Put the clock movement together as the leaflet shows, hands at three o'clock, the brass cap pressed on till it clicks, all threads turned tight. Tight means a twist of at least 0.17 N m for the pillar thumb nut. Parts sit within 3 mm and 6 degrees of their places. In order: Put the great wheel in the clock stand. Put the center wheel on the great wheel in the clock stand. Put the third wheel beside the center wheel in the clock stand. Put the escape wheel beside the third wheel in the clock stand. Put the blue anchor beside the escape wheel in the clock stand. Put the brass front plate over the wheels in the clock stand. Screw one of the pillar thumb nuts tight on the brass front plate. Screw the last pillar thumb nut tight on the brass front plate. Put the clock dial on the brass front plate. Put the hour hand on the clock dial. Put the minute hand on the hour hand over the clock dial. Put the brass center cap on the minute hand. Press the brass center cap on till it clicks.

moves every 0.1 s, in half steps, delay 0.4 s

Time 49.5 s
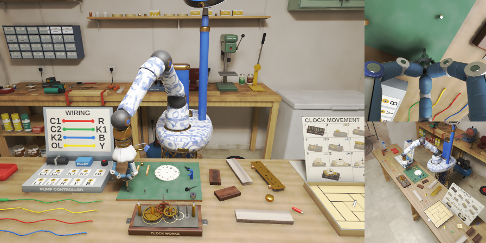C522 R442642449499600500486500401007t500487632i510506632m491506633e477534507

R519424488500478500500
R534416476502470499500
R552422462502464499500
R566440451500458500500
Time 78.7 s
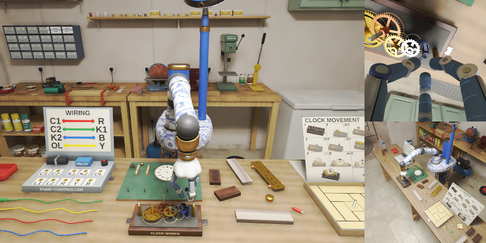C522 R503633410500600500598500481016t500484647i514508647m486508647e496555490

R574472557500544500500t500482499i516510500m484509499
R580480564500552500500t500482500i517510500m483510500
R583488565502558499500t500482500i517510500m483510500
R582490563502562499500t500484500i515509500m485509500
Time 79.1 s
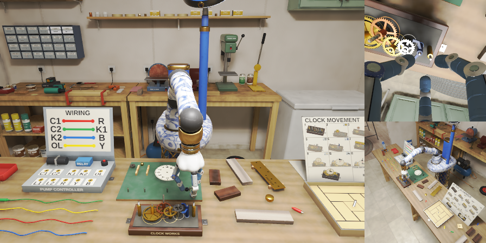C522 R507627413500600500596500472038t500472647i523513646m477513647e497552492

R578494561502566499500m490506500
R576496560502568499500i505503500
R576496560502570499500e549478543
R575498558500572500500
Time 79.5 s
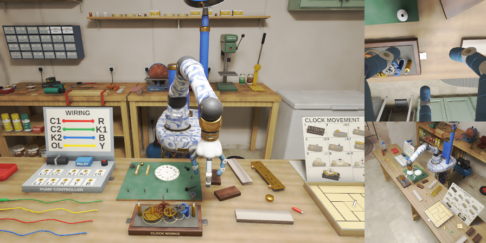C522 R524623426500600500578500438083t500449647i543525647m457525647e505539501

R572500558500572500500
R571500556502574499500
R574500557502574499500
R573502555500572500500
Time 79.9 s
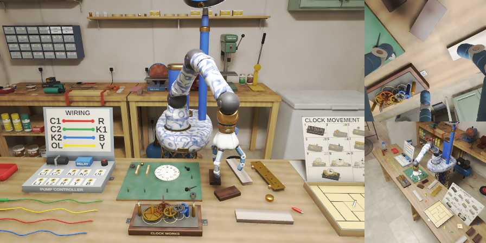C522 R542623440500600500533500406099t500442647i550529647m450529647e517532513

R574506557500572500500
R572510558502572499500
R574514559500572497500
R574518559500570500500
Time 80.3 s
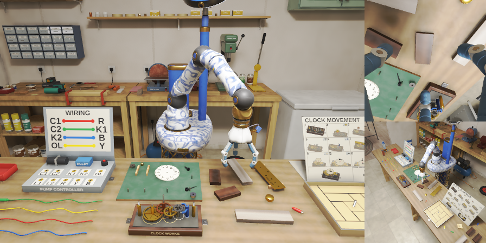C522 R556623450500600500487500401099t500442647i550529647m450529647e523530518

R576526560500568500500
R575534558500564500500
R570550555500560497500
R564562549500554497500
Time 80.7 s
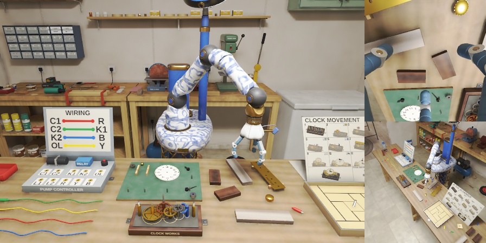C522 R571625463500600500439500421099t500442647i550529647m450529647e532530526

R547568535500544500500
R530566522500534500500
R513552510499522498500
R504534505500512497500
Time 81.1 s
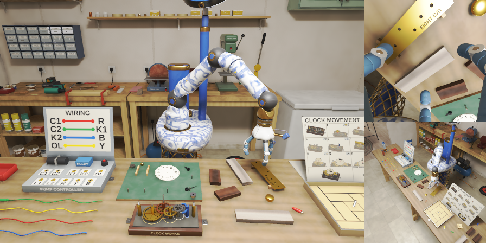C522 R586634474500600500410500456099t500442647i550529647m450529647e542533532

R498514501499506498500
R497504500500502500500
hold
hold
